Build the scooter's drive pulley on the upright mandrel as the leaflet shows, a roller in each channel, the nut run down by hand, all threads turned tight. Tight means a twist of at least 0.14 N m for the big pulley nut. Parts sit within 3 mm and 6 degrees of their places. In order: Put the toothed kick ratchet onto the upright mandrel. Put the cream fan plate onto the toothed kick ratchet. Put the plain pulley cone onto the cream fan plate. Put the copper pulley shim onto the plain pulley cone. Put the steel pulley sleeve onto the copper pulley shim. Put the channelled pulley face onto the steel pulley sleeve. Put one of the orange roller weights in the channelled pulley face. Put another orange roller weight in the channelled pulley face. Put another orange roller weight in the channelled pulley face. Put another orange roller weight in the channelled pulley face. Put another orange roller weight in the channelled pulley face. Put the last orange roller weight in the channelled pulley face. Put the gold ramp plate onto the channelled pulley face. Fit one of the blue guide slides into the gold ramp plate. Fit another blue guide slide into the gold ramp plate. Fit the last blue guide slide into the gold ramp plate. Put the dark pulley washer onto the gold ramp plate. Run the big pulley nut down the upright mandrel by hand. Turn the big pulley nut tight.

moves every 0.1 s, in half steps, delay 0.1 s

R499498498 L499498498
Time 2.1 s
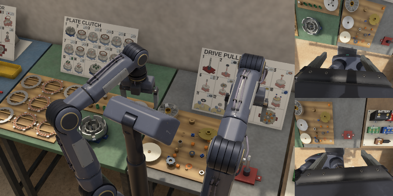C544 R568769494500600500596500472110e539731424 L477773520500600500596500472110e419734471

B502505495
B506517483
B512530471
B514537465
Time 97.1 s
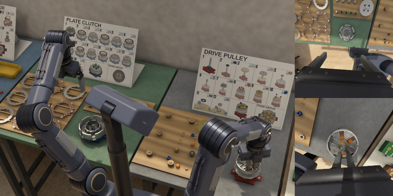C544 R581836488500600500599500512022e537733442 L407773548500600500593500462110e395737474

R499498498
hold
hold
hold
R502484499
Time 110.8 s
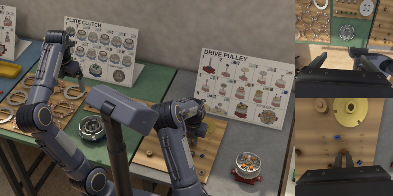C544 R529854536500600500593500464012e500749480 L407773548500600500593500462110e395737474

hold
hold
R500490497
R502480496500502500500
R510468490500516500500
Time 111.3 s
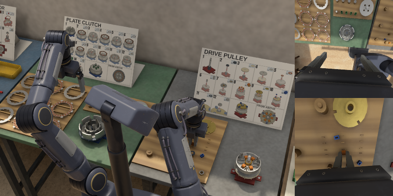C544 R529854536500600500593500464012e501748479 L407773548500600500593500462110e395737474

R519464482500532500500
R530462474501540502500e495486478
R536464469500540500500
R541466465500538500500
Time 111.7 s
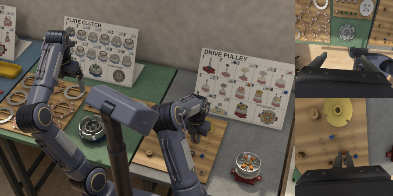C544 R533847533500600500585500447012e500745475 L407773548500600500593500462110e395737474

R543468464500540500500
R543470461500540500500
R543472461500540500500
R544472462500540500500
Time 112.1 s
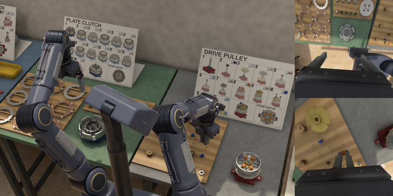C544 R541840525500600500566500425012e501742470 L407773548500600500593500462110e395737474

R544474462499540498500
R544476462499538498500e497498492
R546476461500540500500e501498494
R546476461500540500500e503498495
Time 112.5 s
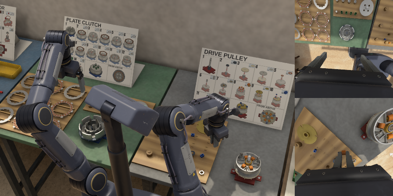C544 R550834518500600500542500409012e502741467 L407773548500600500593500462110e395737474

R546478461500540500500e505498496
R545478460500538500500
R545480460500540500500
R546482458500540500500
